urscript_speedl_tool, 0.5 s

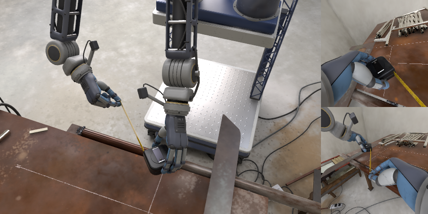R -131 651 575, 83 56 -1, -1 0 -100, 0, tips 13 42 101, 13 53 104, 5 37 57, -8 34 51. L -4 645 378, -41 88 -23, -36 8 93, 65, tips 12 -1 105, 18 -78 106, 3 -78 105, -11 -76 102. Camera 1470, 0 77 64, 100 1 0

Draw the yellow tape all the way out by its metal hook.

speedl(in_tool([-0.060, -0.207, -0.083, 0.00, 0.00, 0.00]), a=5) # right
rq_move(254) # right
set_thumb([-0.001, 0.005, 0.001]) # right
set_index([-0.001, -0.002, -0.001]) # right
set_middle([0.000, 0.002, -0.004]) # right
set_ring([0.000, 0.002, -0.007]) # right
speedl(in_tool([0.000, 0.000, 0.001, 0.00, 0.00, 0.00]), a=5) # left
rq_move(96) # left
set_thumb([0.003, 0.000, 0.000]) # left
set_index([0.000, 0.000, 0.000]) # left
set_middle([0.000, 0.000, 0.000]) # left
set_ring([0.000, 0.000, 0.000]) # left
